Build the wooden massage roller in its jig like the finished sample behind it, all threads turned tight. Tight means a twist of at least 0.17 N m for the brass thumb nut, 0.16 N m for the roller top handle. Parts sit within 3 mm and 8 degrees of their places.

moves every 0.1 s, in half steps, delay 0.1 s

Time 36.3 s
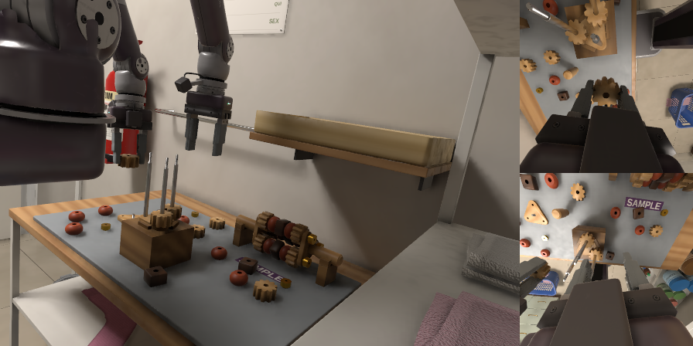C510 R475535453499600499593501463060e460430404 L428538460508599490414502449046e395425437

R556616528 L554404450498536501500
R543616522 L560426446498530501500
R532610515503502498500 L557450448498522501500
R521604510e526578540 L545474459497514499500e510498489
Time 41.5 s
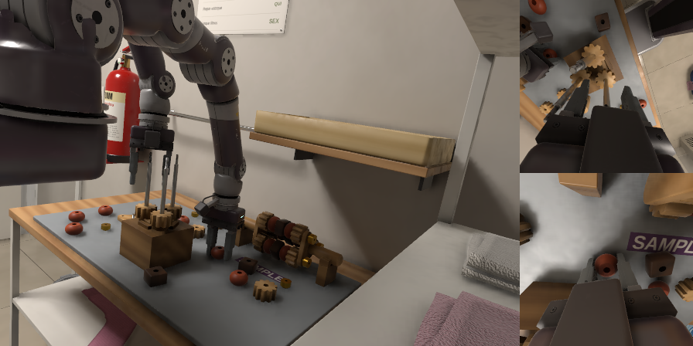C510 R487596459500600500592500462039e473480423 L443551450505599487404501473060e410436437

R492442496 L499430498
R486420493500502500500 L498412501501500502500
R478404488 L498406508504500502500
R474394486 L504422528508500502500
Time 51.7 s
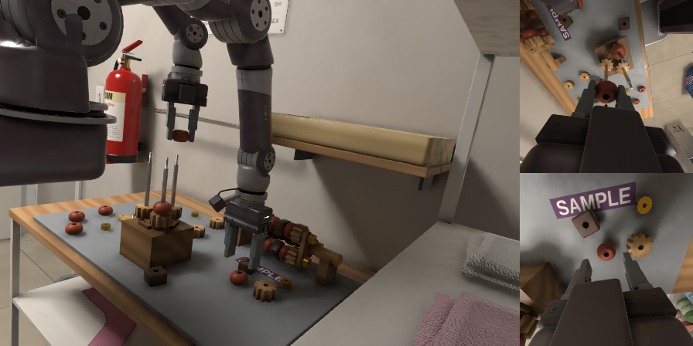C510 R502586430499600500580501440060e487465409 L458525454501600501407501464039e409426430

R497542499 L493548507500500500500
R499538498 L497548502
R499530498 L497540499
R499520498 L496530498
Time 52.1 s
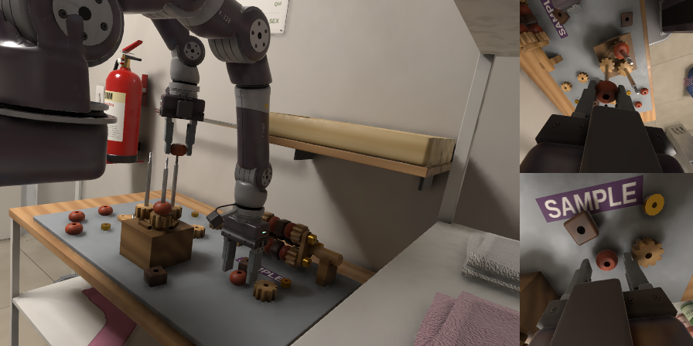C510 R502595431500600499580500439060e487472411 L457535456501600500407501463039e412430433

R497508499 L496522498
L497514499
L499506498
L499502498
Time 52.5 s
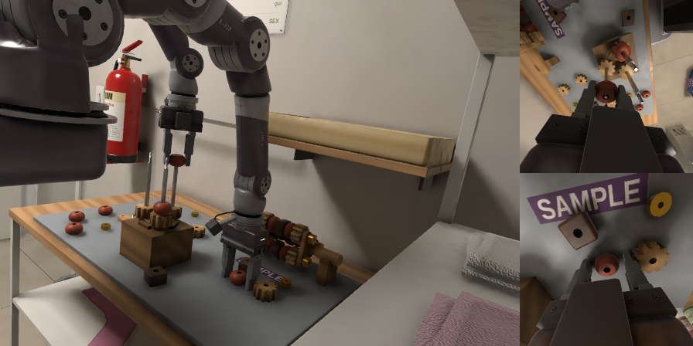C510 R502597431500600500580500439060e487474411 L457540456501600500407501463039e414432434

hold
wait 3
L497498499
L496498501
hold
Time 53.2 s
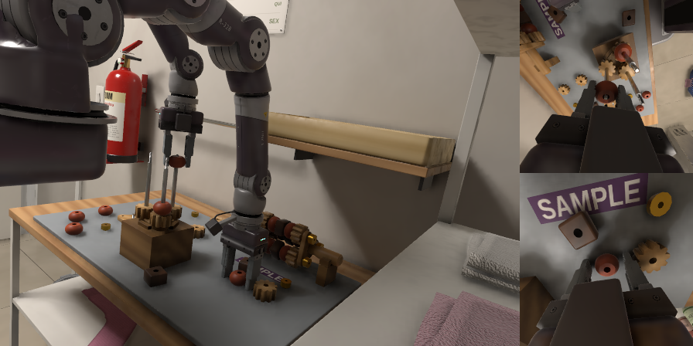C510 R502597431500600500580500439060e487474411 L457540456501600500407501463039e414432434

hold
hold
L496506498
L496516498
L499530498
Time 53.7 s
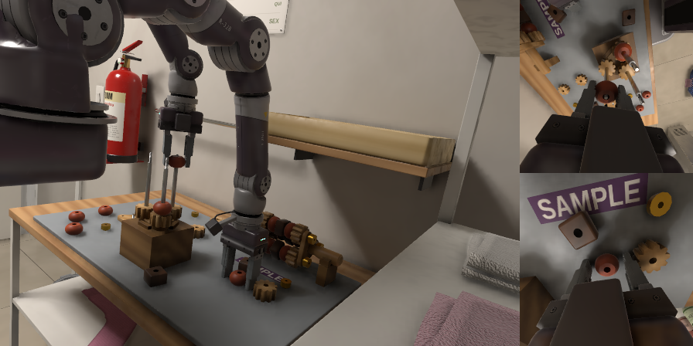C510 R502597431500600500580500439060e487474411 L457541456501600500407501463039e414433434

L499542498
L497546499
L497540499
L497528499
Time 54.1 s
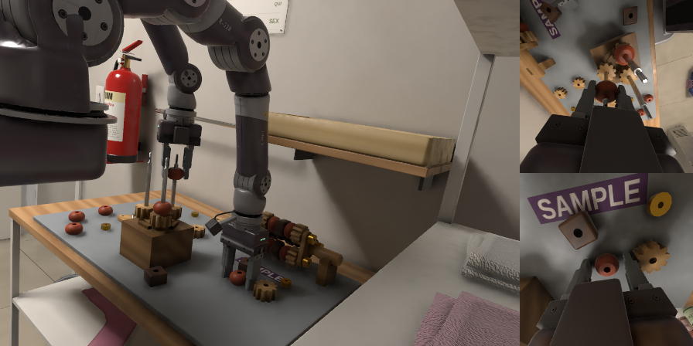C510 R502597431500600500580500439060e487474411 L457550456501600500407501463039e418439436

L499516498
L499506498
hold
L497498499
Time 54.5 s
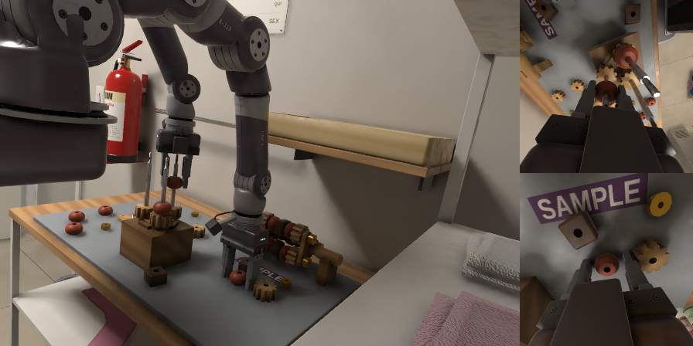C510 R502597431500600500580500439060e487473411 L457553456501600500407501463039e419441436

hold
R499498498500500500478 L497498499500500500517
hold
hold
hold
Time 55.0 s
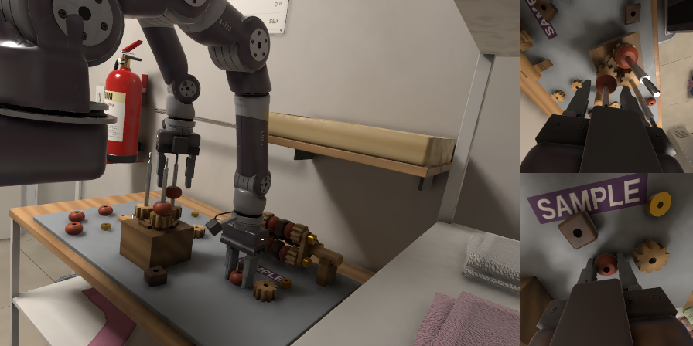C510 R502597431500600500580500439040e488474411 L457553456501600500407501463056e419441436

R497496499
R497486499 L499486498
R497468499 L499470498
R496440501 L497444499
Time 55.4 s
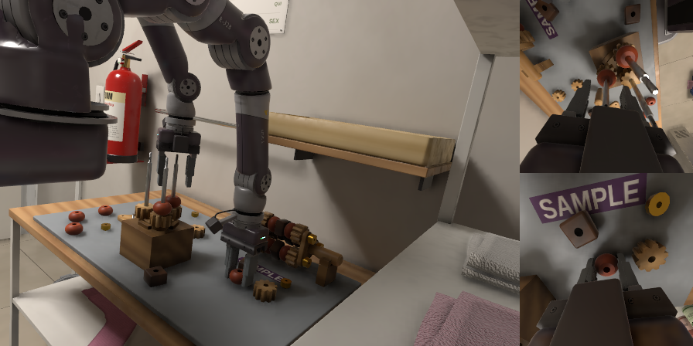C510 R502595431500600500580500439040e487471410 L457550456501600500407501463056e418439436

R491412501 L497426499
R477392505 L497426502
R466378510 L496438508500498500500
R453376516 L489466527500494500500
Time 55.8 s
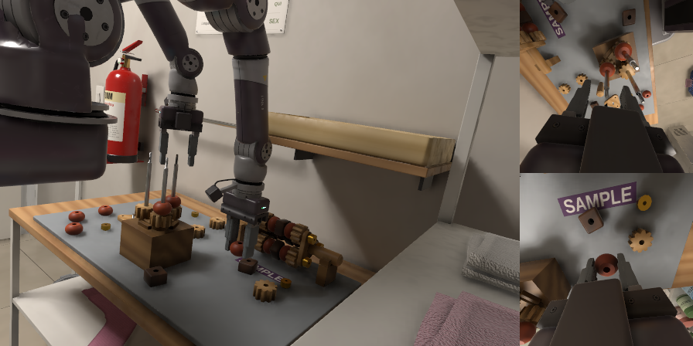C510 R498574432500600500580500439040e482452408 L457536457501600501407502463056e412430433

R442380521 L481496548498492501500
R429390527499502503500 L475530571498486501500
R422396530 L471552586500480500500
R414402533 L468566593502476499500
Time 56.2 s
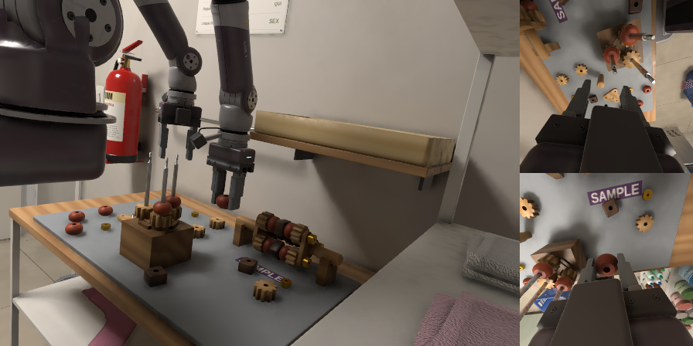C510 R485551438500600501579500439040e468434403 L452541471501600499411500454056e412435442

R407408533498502501500 L469570595503474501500
R402414536 L468576593503472501500
R398422538 L468578593502470499500
R398432538 L468580590502470499500
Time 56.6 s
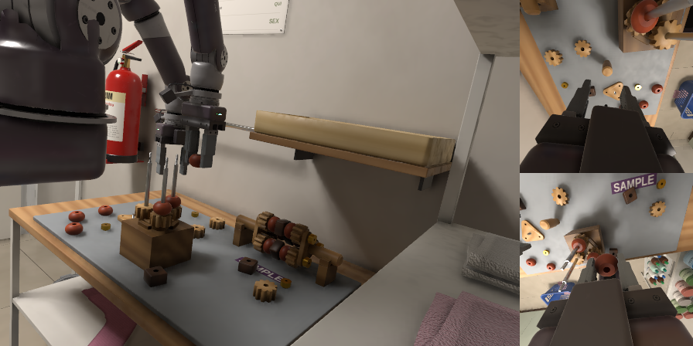C510 R465533445501600500579500438040e454423398 L446556490501600499422500437056e413448457

R400444537 L470580589503472501500
R411460532501502502500 L471580586504474499500
R427474527 L475576581504478499500
R450490519 L479564566504484499500
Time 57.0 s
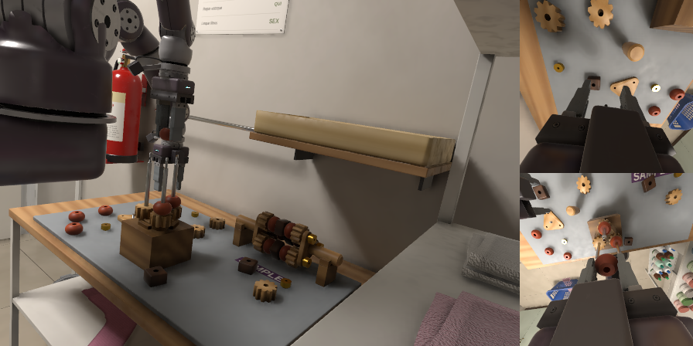C510 R447524452501600500578500437040e445421398 L440573509501600499435500424056e411467469

R472502509 L484550551503488501500
R489506502 L489534534502492499500
R496502498 L493520522
L498508508
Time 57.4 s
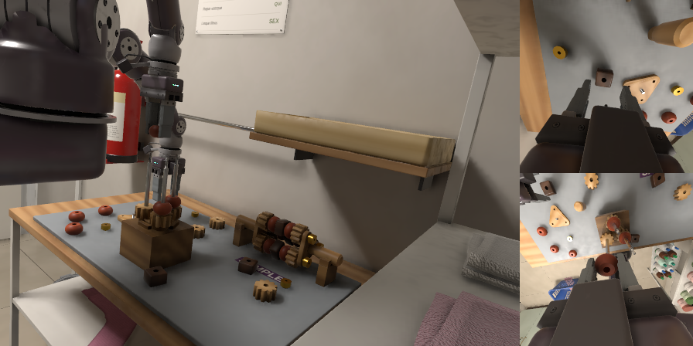C510 R443525454500600500578500437040e443422399 L438581517501600500440500420056e409477474

hold
L501498497
hold
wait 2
R502498496 L502498496
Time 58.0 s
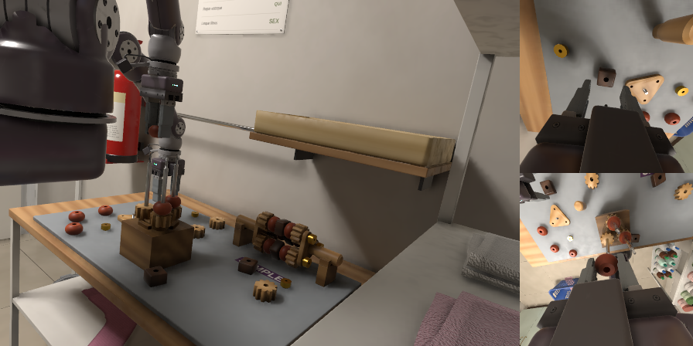C510 R443525454500600500578500437040e443422399 L438581518501600500440501420056e409478474

hold
hold
hold
hold
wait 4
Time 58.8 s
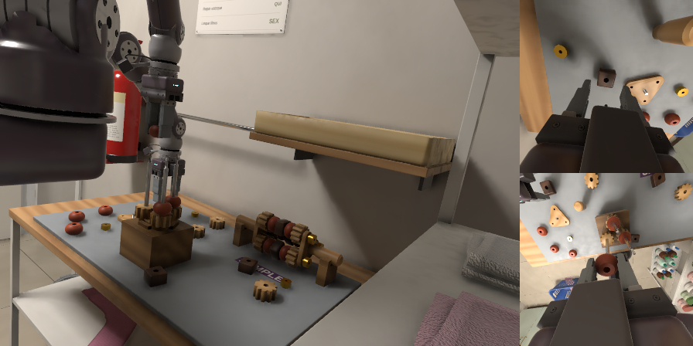C510 R443525454500600500578500437040e443422399 L438581518501600500440501420056e409478474

R496504491 L501508497
R492510484 L501520497501498502500
R488526482 L501532497
R490540485 L501540497
R495550489 L501542497
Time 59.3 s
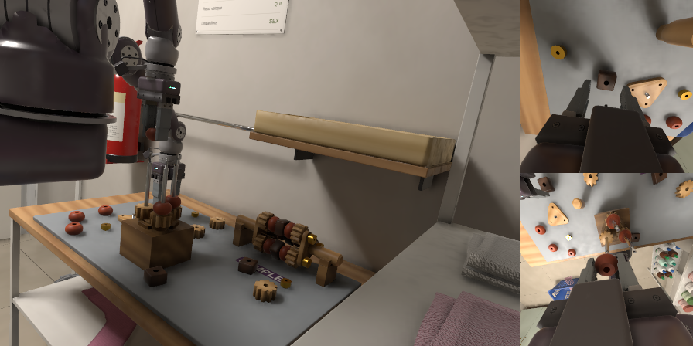C510 R442529451500600500578500437040e442423400 L438587518500600500440500420056e410484474

R498548494 L501538497
R499540496 L501530497
R499530496 L501518497
R501520497 L499508498
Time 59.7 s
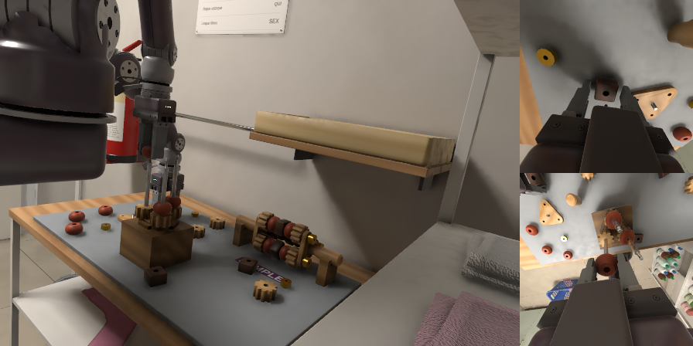C510 R441538451500600500578500437040e442428404 L438594518500600500440500420056e410491474

R499514496
R501508497
hold
R501498497
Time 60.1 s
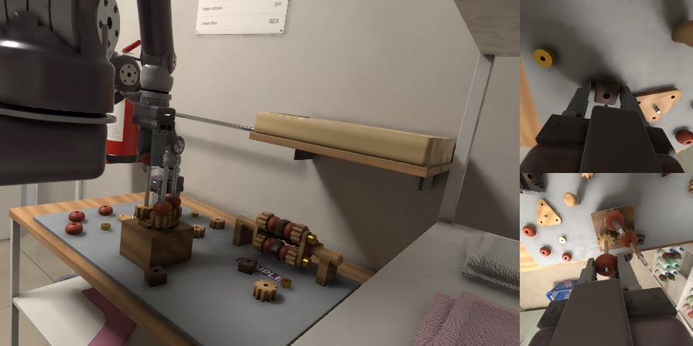C510 R441542450500600500578500437040e442429406 L438595518500600501440501420056e410491474

hold
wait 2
R499506498
R499516498
R501532497
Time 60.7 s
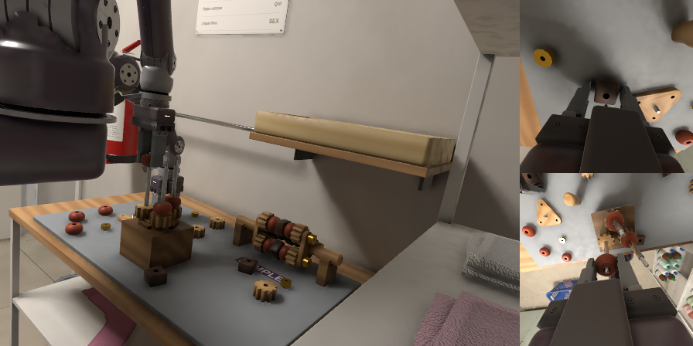C510 R441543450500600500578500437040e442430407 L438595518500600501440501420056e410491474

R501542497
R501544497
R501540497
R501530497
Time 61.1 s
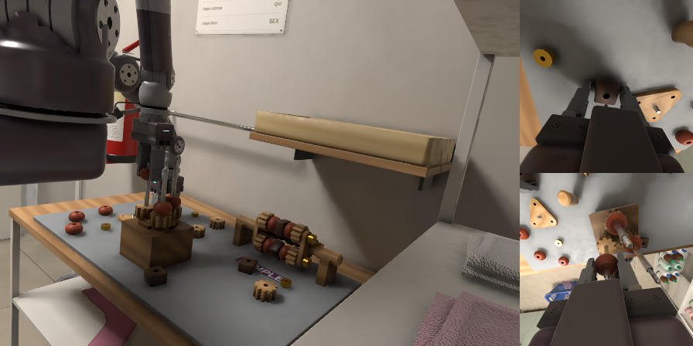C510 R441552450500600500578500437040e442436411 L438595518500600501440501420056e410491474

R501518497
hold
hold
hold
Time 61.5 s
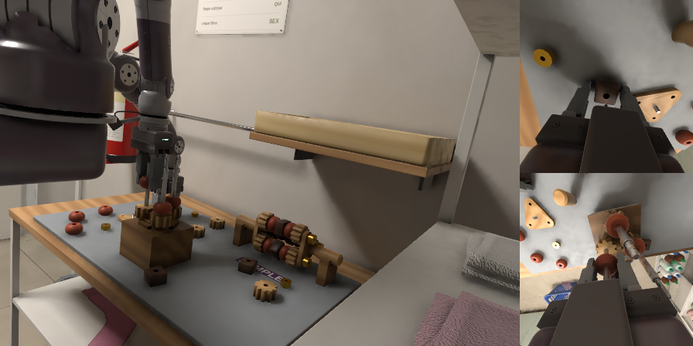C510 R441555450500600500578500437039e442438412 L438595518500600501440501420056e410491474

R501498497500500500517 L501498497500500500478
hold
hold
hold
R498490497 L499490496
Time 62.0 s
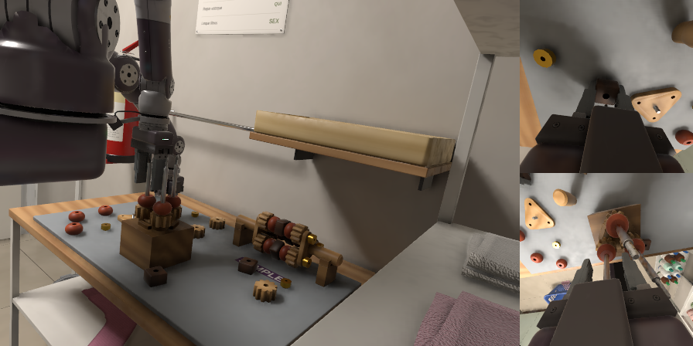C510 R441555450500600500578500437056e442438412 L438595518500600500440501420036e410491474

R498476497 L499476496502500499496
R501450497 L501452494
R502418496 L502422492
R509398496500498500500 L506398480
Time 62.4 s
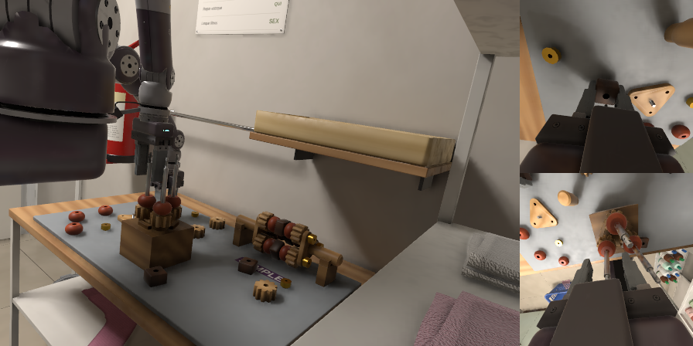C510 R441545451500600500578500437056e442431407 L438586517501600502440502420036e410481474

R524394494502494499500 L509382463498502501500
R555410493503488498500 L513376446
R591436493504484495500 L517380434
R619470491506480494500 L520388422
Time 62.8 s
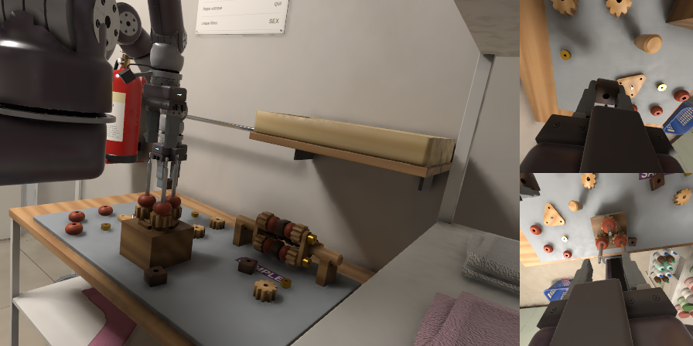C510 R452527450501600503582501443056e447421397 L441562508501600502440502420036e410457466

R632502493507478493500 L524394413e497406433
R630532491510478493500e562516507 L524402405e491420425
R626552491510478493500e568528520 L524410398497502502500e491426425
R617570492508480495500e572542529 L525416393
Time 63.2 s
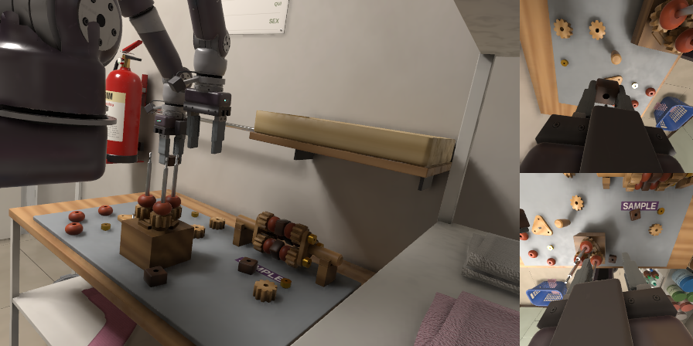C510 R478532449503599510590501457056e460423397 L445542489501600502439502420036e408439451

R608586494506484494500e574560533 L527422389497502499500
R595600492504490495500e572574537 L528430386
R582612494e569588536 L527436381
R566620495e562598536 L529442380498502501500
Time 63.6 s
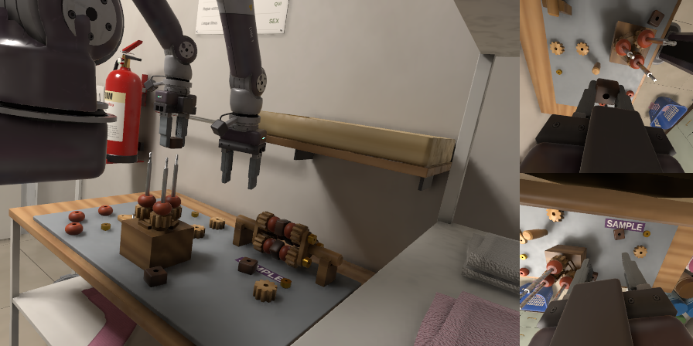C510 R498552448504599512593501465056e475438405 L451528465502600502439502421036e405427435

R550624496e554602534 L527452381
R534616497e543594529 L525466393
R519602497 L522484409
R508578497 L517500434
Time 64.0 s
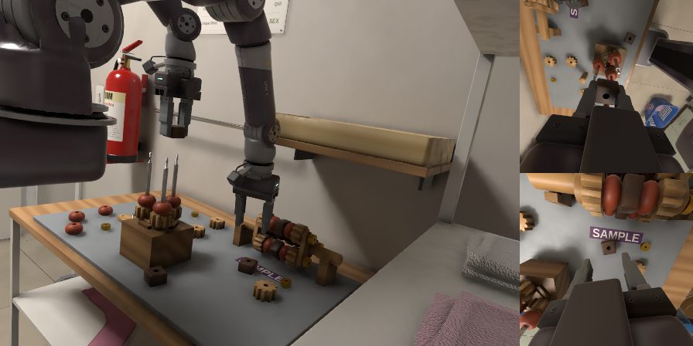C510 R506576448504599512593501464056e484458411 L457521443501600501438502421036e404422423

R502550499 L508510461
R499526498 L501512480
R499510498
hold
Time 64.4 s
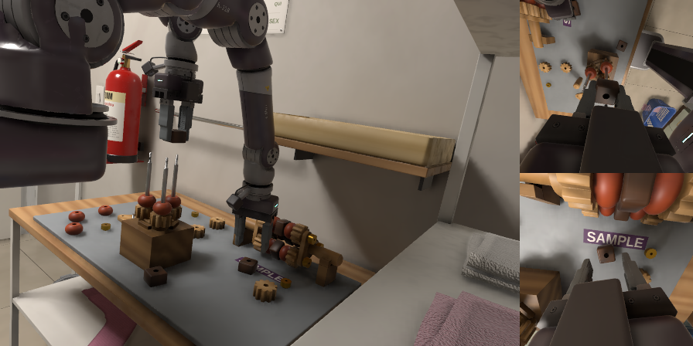C510 R507583447505599513593500464056e485464412 L458523438501600500438501421036e405423422

hold
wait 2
R497498499 L497500499
R496498501 L496500501
hold
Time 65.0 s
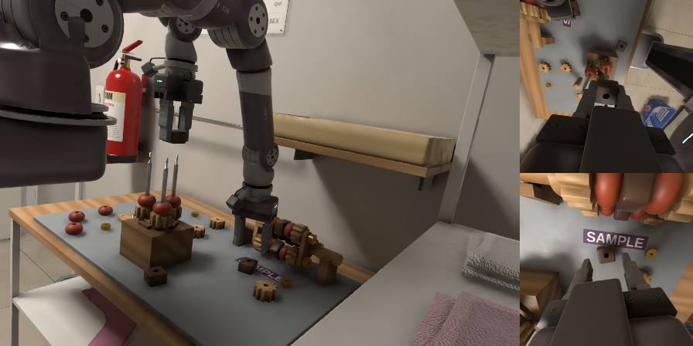C510 R507583447505599513593500464056e485464412 L458523438501600500438501421036e405423422

hold
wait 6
R498508501 L492504503
R498520501 L486510507
R499532498 L482526509
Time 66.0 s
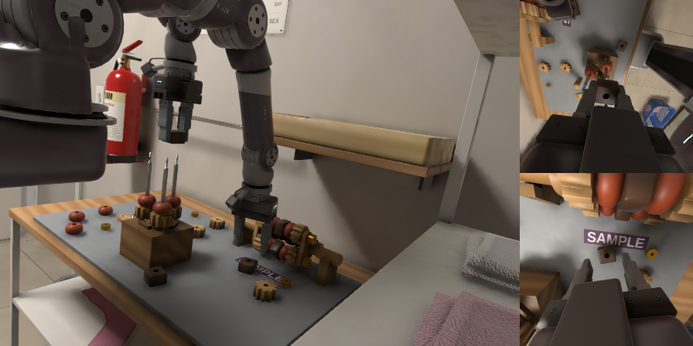C510 R506584448505599513593500464056e485466413 L457524439501600500438501421036e405423422

R499540498 L485540510
R500542500 L489550505
R499538498 L496548501
R499528498 L497540499
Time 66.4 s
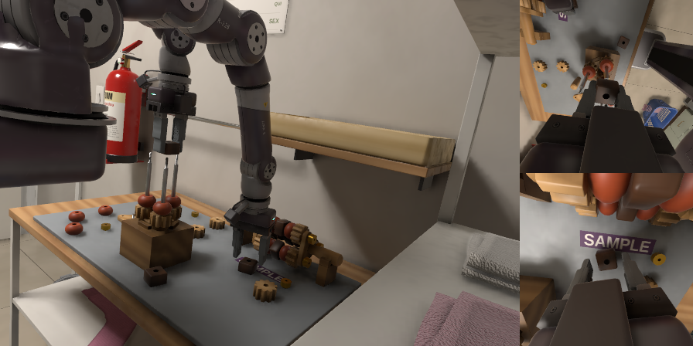C510 R507593448505599513593500464056e486474414 L455532441501600500438501421036e408427424

R497520499 L497530499
R497510499 L497520499
L499514498
L499508498
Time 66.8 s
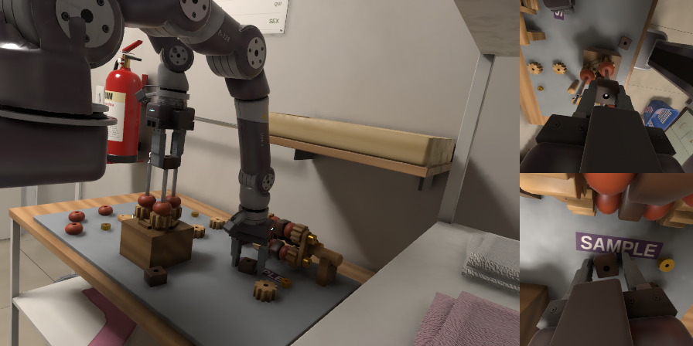C510 R506597448505599513593500464056e486476414 L455539441501600500438501421036e411430425

hold
hold
hold
L496506498
L497516499
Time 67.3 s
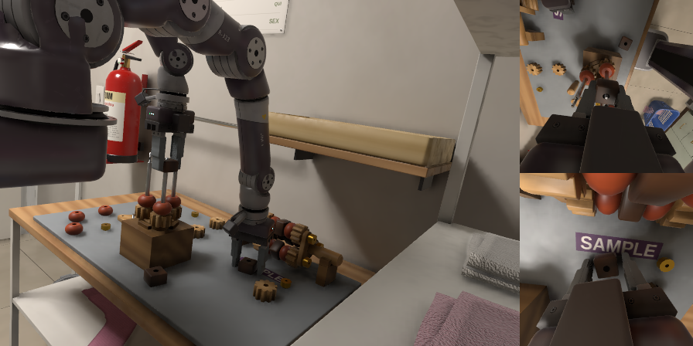C510 R506597448505599513593500464056e486476414 L455540441501600501438501421036e411431425

L497532499
L499542498
L499546498
L499542498
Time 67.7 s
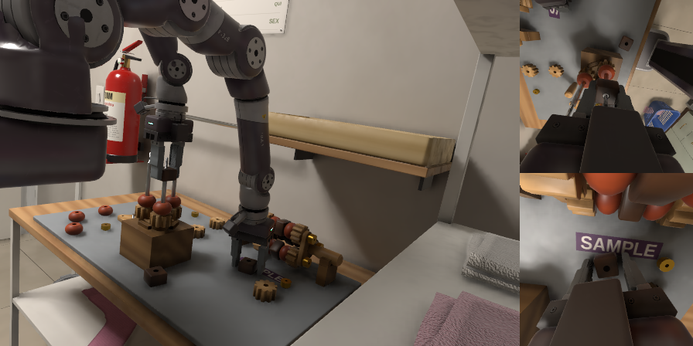C510 R507597448505599513593500464056e486476414 L455547441501600500438501421036e415436427

L497530499
L497516499
L497506499
hold
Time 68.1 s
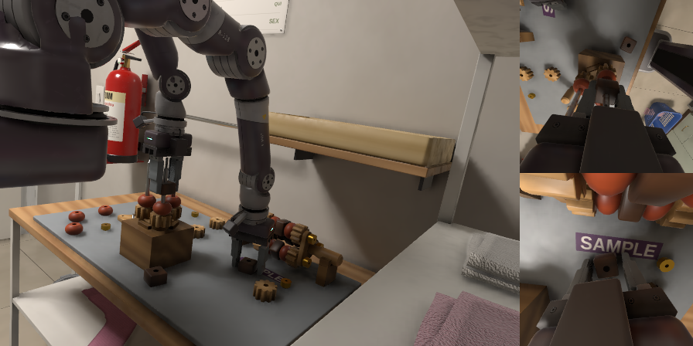C510 R507597448505599513593500464056e486476414 L455553441501600500438501421036e417438427

hold
hold
R499498498502498499478 L499498498500500500523
hold
R497498499500500500500
